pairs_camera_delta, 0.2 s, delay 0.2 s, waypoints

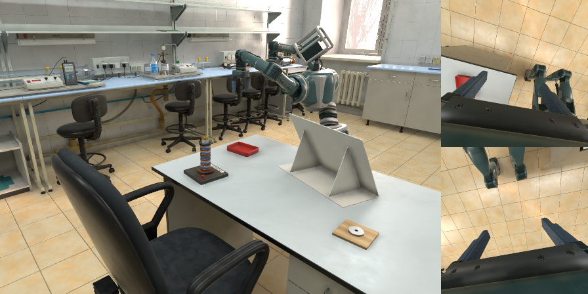R 371 -511 2221, -1 94 35, -71 24 -66, 110. L 126 -361 1928, 0 94 35, 71 -24 66, 110. Base. Camera 618, 0 -94 -35

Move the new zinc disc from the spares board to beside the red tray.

R: position x=+0 y=+0 z=+0 rotation rx=+0.0 ry=+0.0 rz=-0.1 | L: position x=+0 y=+0 z=+0 | base forward=-34 left=+2 turn_left=-2.5
